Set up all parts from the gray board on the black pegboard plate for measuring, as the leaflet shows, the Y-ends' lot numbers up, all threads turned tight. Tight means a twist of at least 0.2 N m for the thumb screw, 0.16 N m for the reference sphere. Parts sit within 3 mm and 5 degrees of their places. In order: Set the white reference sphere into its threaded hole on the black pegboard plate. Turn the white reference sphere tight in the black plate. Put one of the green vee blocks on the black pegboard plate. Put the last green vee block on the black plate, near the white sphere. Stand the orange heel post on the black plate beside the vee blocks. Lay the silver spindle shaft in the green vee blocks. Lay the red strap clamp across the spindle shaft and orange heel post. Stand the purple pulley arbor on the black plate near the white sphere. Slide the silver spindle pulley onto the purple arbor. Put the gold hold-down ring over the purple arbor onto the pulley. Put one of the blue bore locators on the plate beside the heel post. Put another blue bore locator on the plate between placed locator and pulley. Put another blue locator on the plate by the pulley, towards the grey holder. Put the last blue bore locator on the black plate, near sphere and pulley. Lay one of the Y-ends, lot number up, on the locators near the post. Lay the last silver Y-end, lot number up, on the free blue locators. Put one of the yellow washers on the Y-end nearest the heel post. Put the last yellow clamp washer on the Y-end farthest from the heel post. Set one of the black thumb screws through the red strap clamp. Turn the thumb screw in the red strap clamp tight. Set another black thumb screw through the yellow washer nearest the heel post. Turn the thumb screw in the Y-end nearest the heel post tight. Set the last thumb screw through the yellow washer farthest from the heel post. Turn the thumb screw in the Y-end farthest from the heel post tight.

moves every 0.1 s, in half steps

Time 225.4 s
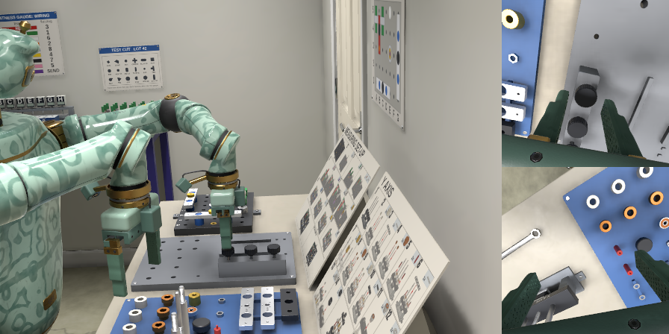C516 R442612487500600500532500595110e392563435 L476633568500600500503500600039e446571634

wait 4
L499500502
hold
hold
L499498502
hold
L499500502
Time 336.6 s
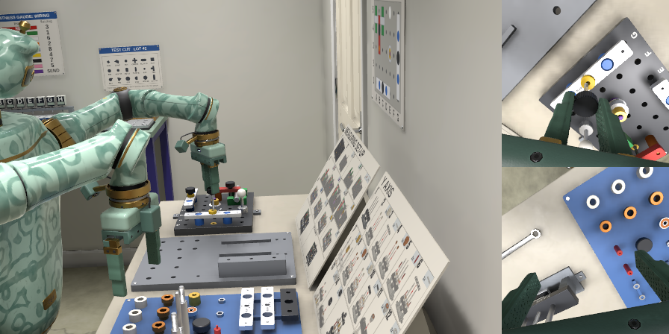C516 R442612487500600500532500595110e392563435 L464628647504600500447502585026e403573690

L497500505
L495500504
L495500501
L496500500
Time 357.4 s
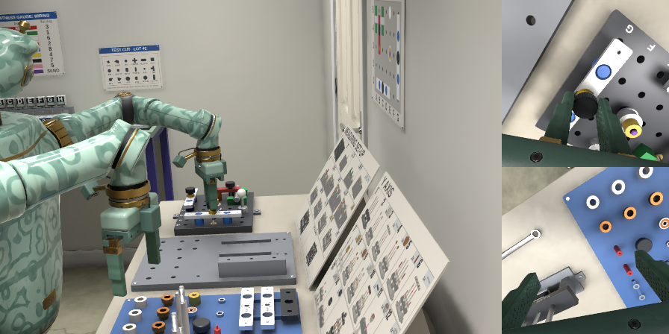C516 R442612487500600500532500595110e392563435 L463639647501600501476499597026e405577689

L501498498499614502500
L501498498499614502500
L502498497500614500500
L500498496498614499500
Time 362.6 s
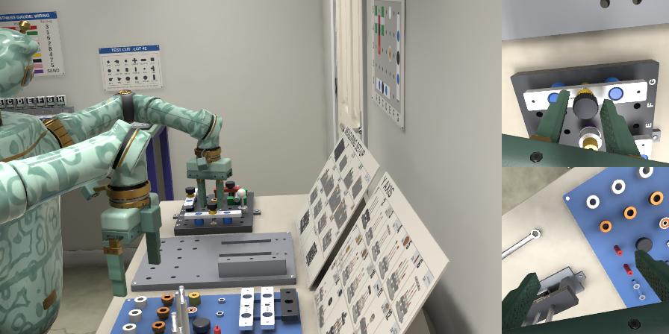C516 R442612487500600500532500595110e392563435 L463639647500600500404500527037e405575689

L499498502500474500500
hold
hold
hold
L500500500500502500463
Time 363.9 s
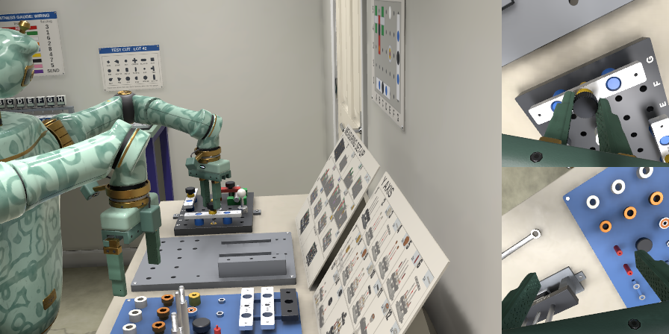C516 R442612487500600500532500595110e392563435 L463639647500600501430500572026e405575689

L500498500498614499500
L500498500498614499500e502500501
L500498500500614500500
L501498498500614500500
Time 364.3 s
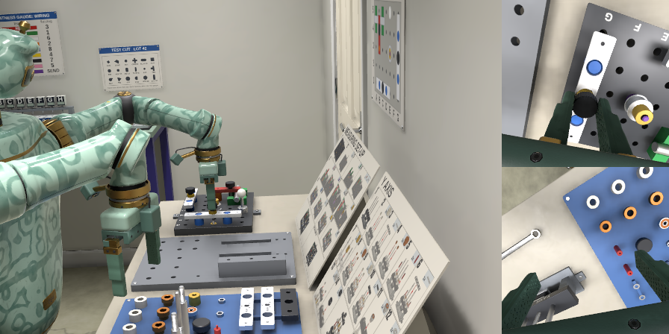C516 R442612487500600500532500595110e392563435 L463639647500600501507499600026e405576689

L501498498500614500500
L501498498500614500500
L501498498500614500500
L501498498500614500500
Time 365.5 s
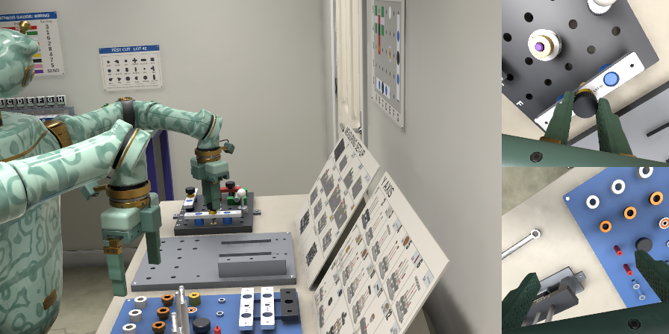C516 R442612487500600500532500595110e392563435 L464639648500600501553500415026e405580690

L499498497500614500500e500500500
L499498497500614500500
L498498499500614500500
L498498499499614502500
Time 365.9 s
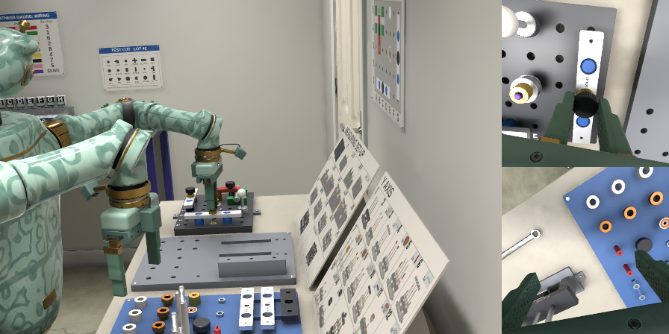C516 R442612487500600500532500595110e392563435 L464639647501600501483501401026e405581689

L498498499499614502500
L498498499500606500500
L498498499498568499500
L498496499498526499511e500494500
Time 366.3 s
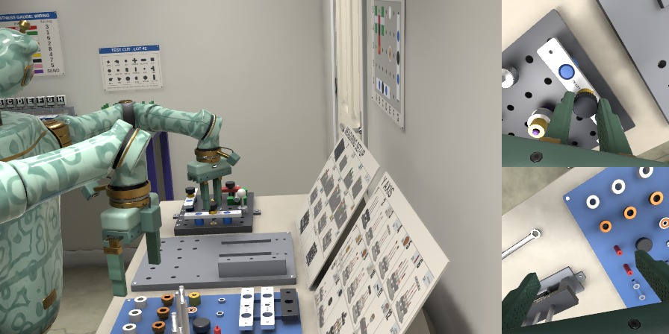C516 R442612487500600500532500595110e392563435 L464639647501600501422501437028e405582690

hold
hold
hold
L499500502500492500500
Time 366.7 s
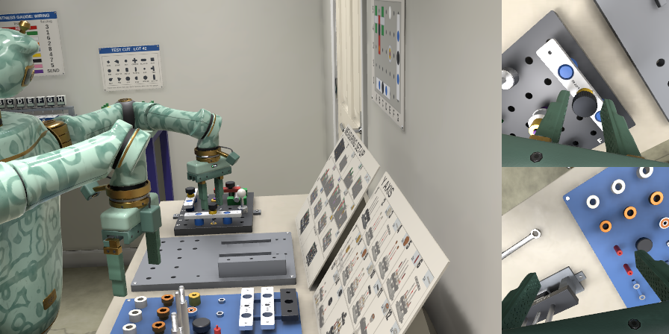C516 R442612487500600500532500595110e392563435 L464638647501600500422501437037e404581690

L499500502500454500500
L498500499500412500500
L498500499500392500500
L500498500500390500500
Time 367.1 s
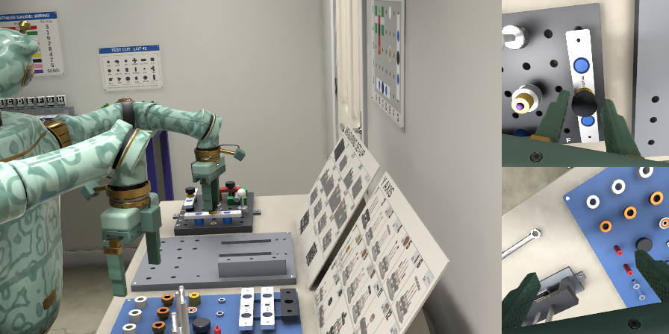C516 R442612487500600500532500595110e392563435 L463639647501600500474501403037e404581690

L500498500500390500500
L498500499500388500500e503488499
L498500499500388500500
L500498500500388500500
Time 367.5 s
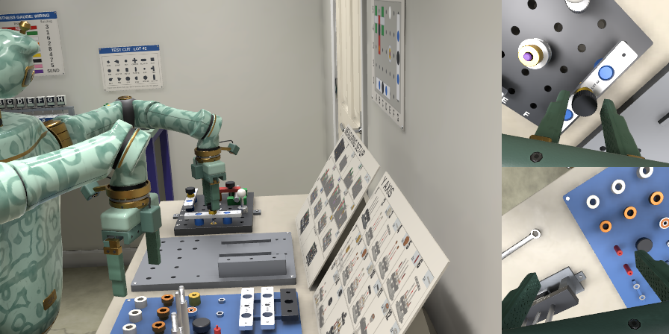C516 R442612487500600500532500595110e392563435 L463639647501600500553500415037e405579690

L499498502500390500500
L499498502500388500500
L498500499500388500500
L498500499500388500500
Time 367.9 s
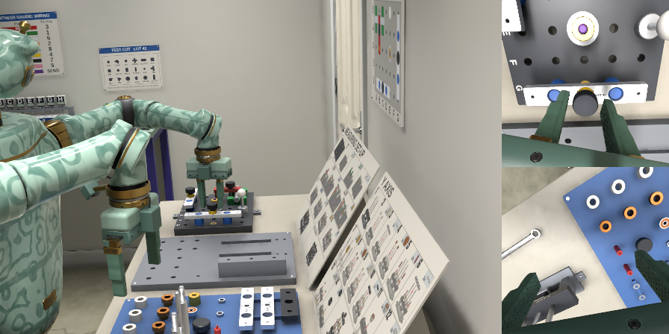C516 R442612487500600500532500595110e392563435 L463639647501600500598499481037e404579690

L500498500502390501500
L499498502500390500500
L500498500500388500500e499488502
L498500499500388500500
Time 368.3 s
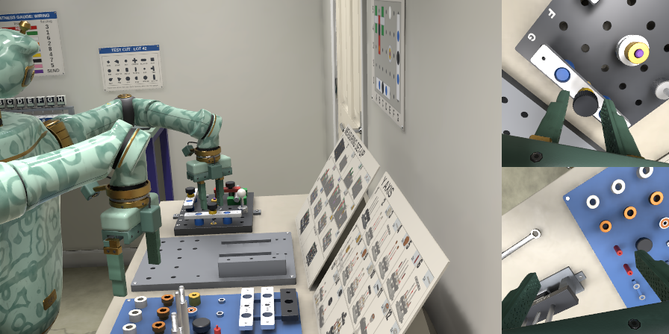C516 R442612487500600500532500595110e392563435 L464638647501600500581499558037e405578689

L498498499500390500500
L499500502500390500500
L499500502500388500500
L500500500500396500500
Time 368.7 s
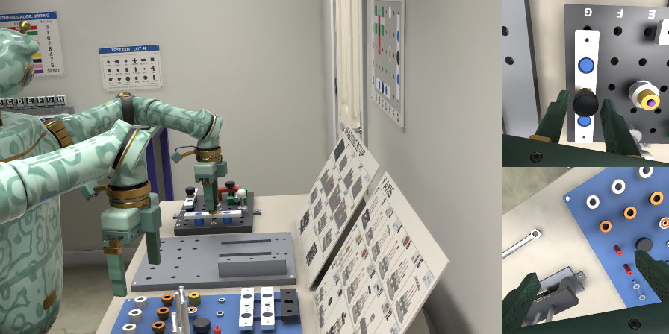C516 R442612487500600500532500595110e392563435 L463639647501600501513499599037e405577689

L498498499500434500500
hold
hold
L500500500500500500500
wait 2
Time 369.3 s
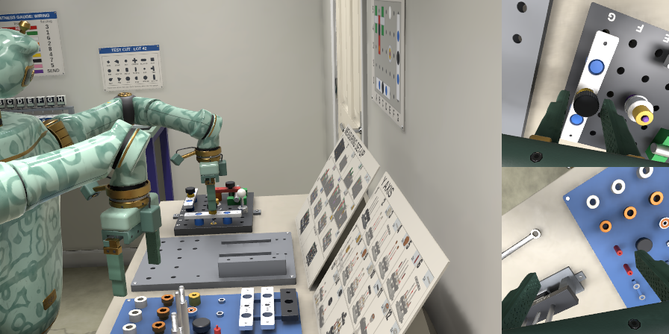C516 R442612487500600500532500595110e392563435 L464639647500600501494499600037e405577689

hold
L499500502500500500463
hold
hold
hold
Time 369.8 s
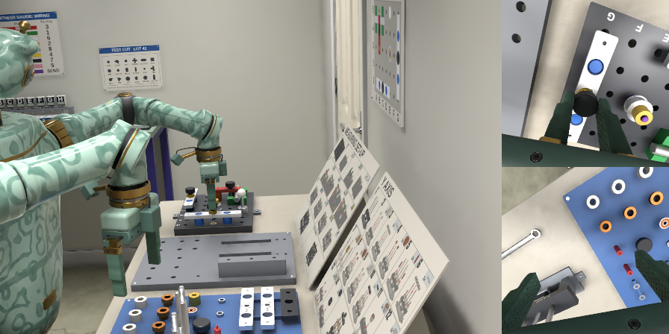C516 R442612487500600500532500595110e392563435 L464639647500600501494499600026e405577689

L498500499500508500500
L498500499500546500500
L498500499500586500500e499498502
L498500499500606500500
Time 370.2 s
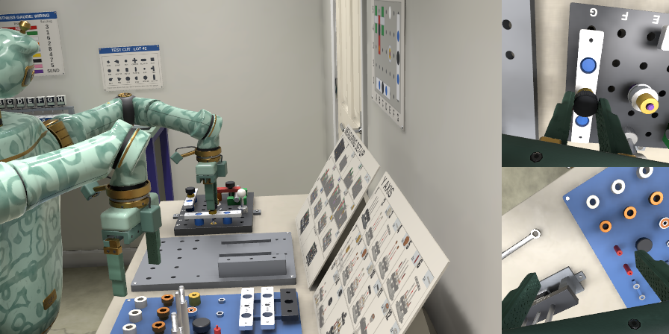C516 R442612487500600500532500595110e392563435 L464639647501600501526499597026e405577689

L500500500500612500500
L500500500500612500500
L500500500499612502500
L500500500499610502500
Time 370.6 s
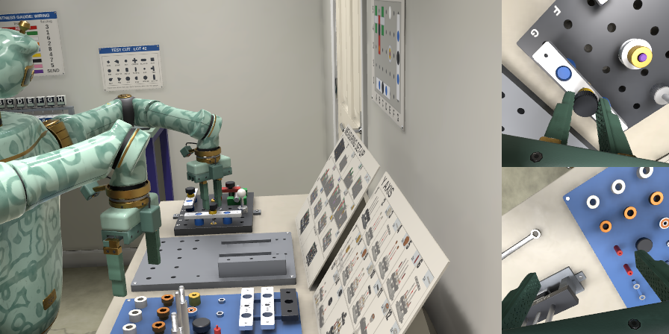C516 R442612487500600500532500595110e392563435 L464639647501600501583499556026e405578689

L500500500500610500500
L500500500500612500500e499498502
L500500500500612500500
L500500500500612500500
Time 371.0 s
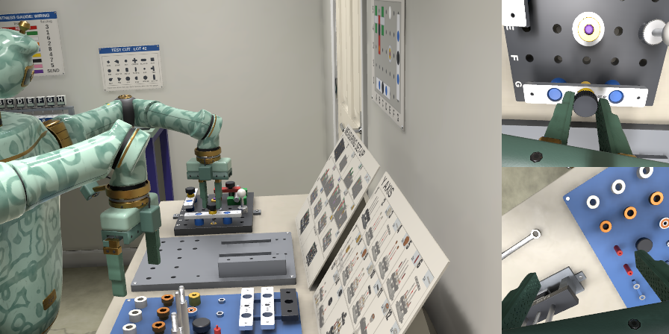C516 R442612487500600500532500595110e392563435 L463639647500600501595500468026e405579689

L500500500500612500500
L500500500500610500500
L500498500500610500500
L500498500500612500500
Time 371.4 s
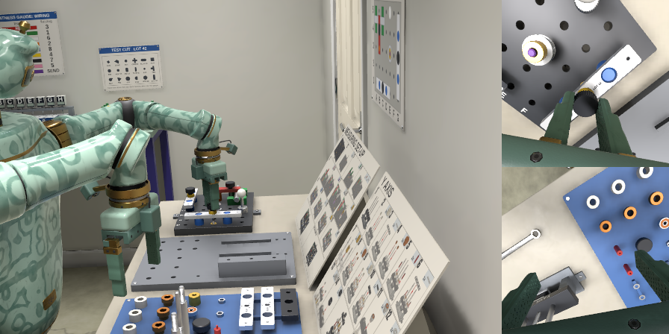C516 R442612487500600500532500595110e392563435 L463639647501600501542500409026e405580690

L500498500500612500500
L500498500500610500500e504498498
L501498498500610500500
L501498498500612500500
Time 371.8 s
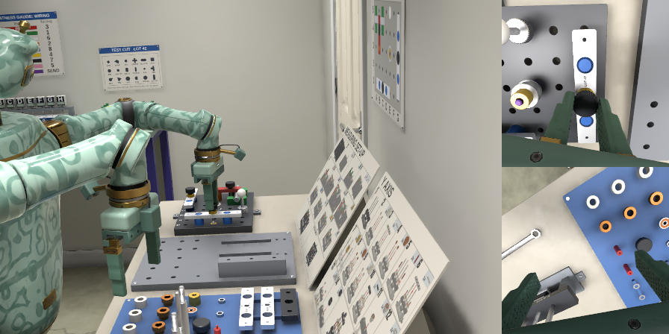C516 R442612487500600500532500595110e392563435 L463639648501600501472501404026e404580690

L501498498500604500500
L500498500500568500500
L498498499500528500510
hold
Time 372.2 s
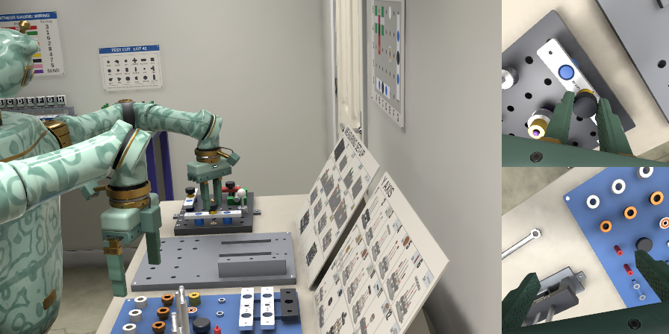C516 R442612487500600500532500595110e392563435 L464639647501600501423501436027e405581690

hold
hold
L499500502500492500500
L499500502500454500500
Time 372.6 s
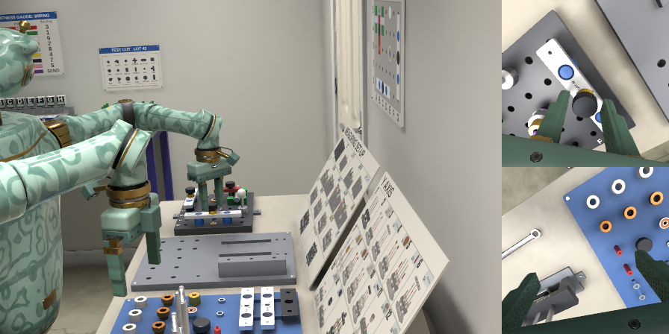C516 R442612487500600500532500595110e392563435 L464639647501600501422501437037e405581690

L500500500500412500500
L498498499500392500500
L498498499500390500500e499488502
L500500500500390500500
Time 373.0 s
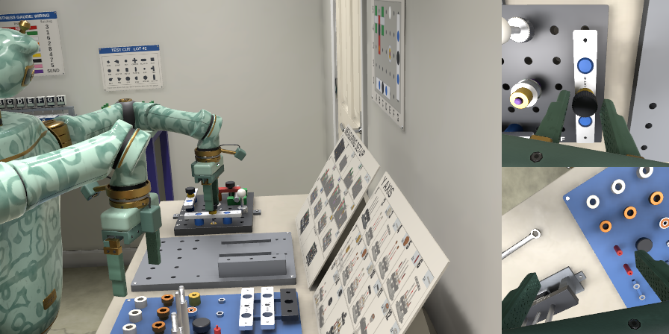C516 R442612487500600500532500595110e392563435 L464639647500600501474501403037e405580690

L500498500500388500500
L497500501500388500500
L497500501500388500500
L500498500500390500500
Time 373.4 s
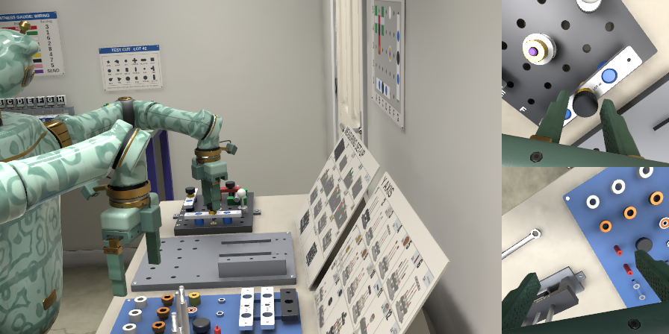C516 R442612487500600500532500595110e392563435 L463639647500600500561500421037e405580690

L500498500500390500500
L500498500500388500500
L498500499500388500500e503488499
L498500499500390500500
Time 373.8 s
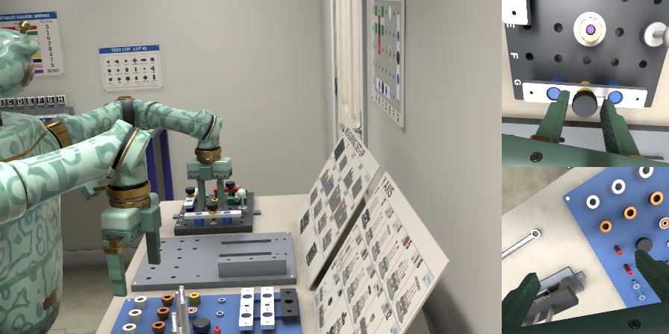C516 R442612487500600500532500595110e392563435 L464639647500600500600500491037e405579689

L500498500500390500500
L499500502500388500500
L499500502502388501500
L498498499500390500500
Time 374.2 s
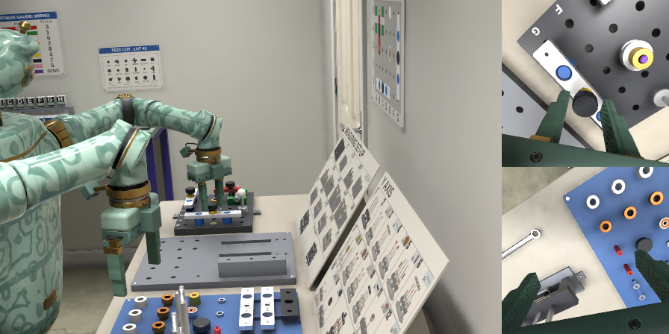C516 R442612487500600500532500595110e392563435 L464639647501600500581499558037e405578689

L498498499500388500500
L499498502500388500500
L499500502500396500500e503490499
L500500500500434500500
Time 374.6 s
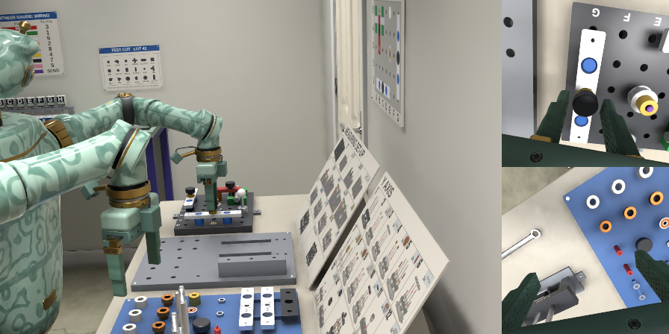C516 R442612487500600500532500595110e392563435 L464639648500600501504499600037e405577689

hold
L498498499
hold
L500498500500500500463
